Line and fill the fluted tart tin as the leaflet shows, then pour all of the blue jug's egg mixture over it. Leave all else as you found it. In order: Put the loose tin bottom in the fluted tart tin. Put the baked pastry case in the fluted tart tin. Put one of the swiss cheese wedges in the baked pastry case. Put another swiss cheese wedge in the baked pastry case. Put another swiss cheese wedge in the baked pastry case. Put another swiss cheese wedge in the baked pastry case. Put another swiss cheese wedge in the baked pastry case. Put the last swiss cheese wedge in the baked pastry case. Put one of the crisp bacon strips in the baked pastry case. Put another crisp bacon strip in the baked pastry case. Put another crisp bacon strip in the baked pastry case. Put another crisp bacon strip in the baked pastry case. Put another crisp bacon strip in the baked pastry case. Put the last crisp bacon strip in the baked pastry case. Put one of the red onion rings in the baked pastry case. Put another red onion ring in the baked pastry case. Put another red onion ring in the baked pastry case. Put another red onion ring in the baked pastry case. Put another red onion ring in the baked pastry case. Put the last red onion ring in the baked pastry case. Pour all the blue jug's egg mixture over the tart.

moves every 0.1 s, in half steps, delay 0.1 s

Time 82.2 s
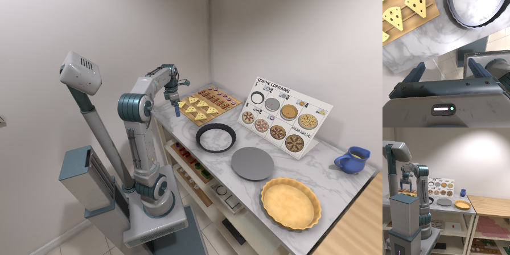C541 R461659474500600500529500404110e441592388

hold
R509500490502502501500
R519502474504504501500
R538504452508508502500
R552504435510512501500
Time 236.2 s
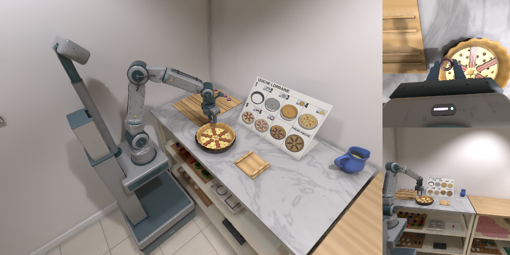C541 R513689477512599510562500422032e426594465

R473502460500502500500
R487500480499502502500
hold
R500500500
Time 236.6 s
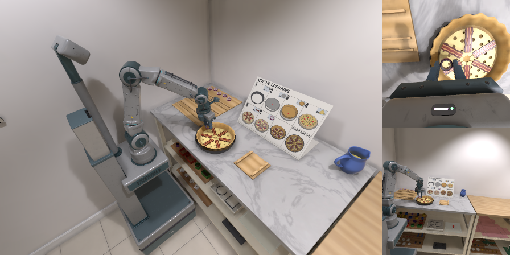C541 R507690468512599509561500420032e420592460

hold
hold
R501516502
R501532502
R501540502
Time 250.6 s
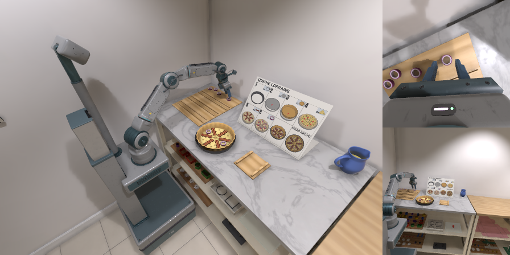C541 R549695555529595509529500404045e454631509

R510532503
R508526502
R504514501
R502504501
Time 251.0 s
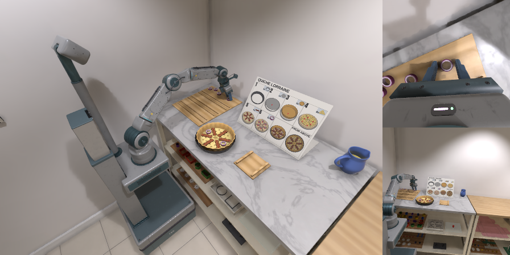C541 R551702555528595509529500404045e457634510

hold
R500498500500500500484
hold
R500500500
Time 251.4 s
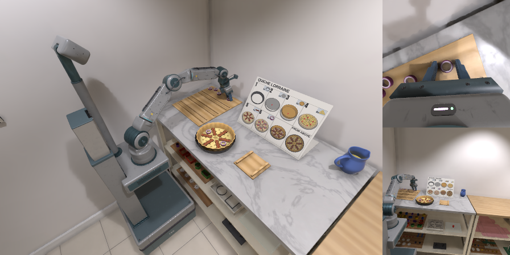C541 R552702555528595509529500404041e457635510

hold
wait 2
R499478498
R497456489500502500500
R489444464500508500500
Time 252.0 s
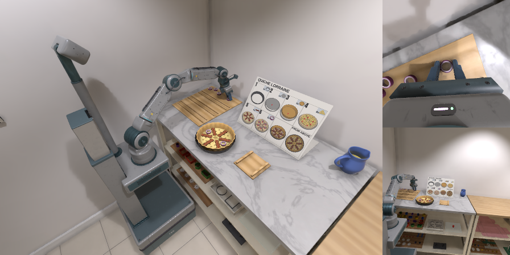C541 R552701555528596509529500404032e457634510

R480450435500516500500
R472458412500520500500e451432475
R467462398500524500500
R467470392499526502500
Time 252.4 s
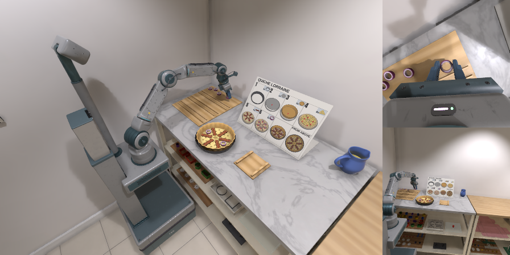C541 R548691544530595506521500402032e450624505

R465474389499526502500
R466480387499526502500
R463486389499526502500
R466492387498526501500
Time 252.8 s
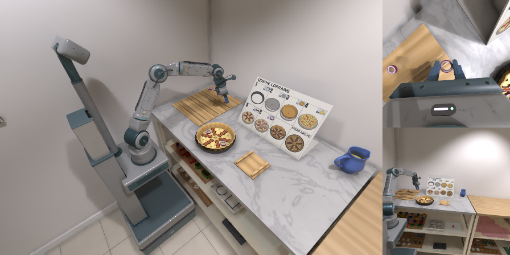C541 R541686522530595501503500400032e441611497

R466496387498526499500
R464502387500526500500
R463508389500526500500
R465514389499526502500
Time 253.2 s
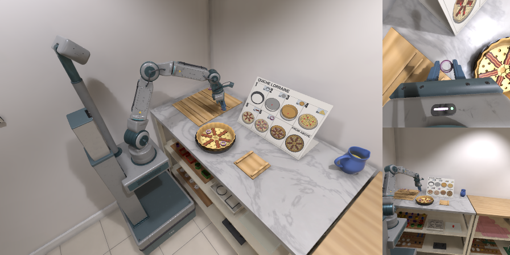C541 R534684500530595496485500401032e433603488

R466518394499524502500e479482472
R468520401499522502500
R471520414498520501500
R478514434498516499500
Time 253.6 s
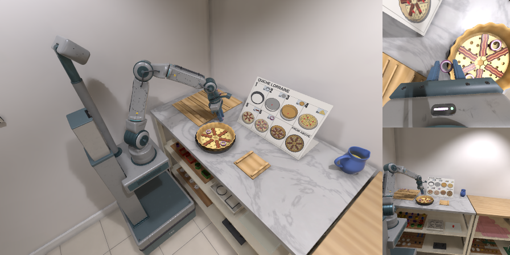C541 R528688478528596491469500405032e429599481

R485510455500510500500
R493504480500504500500
hold
hold
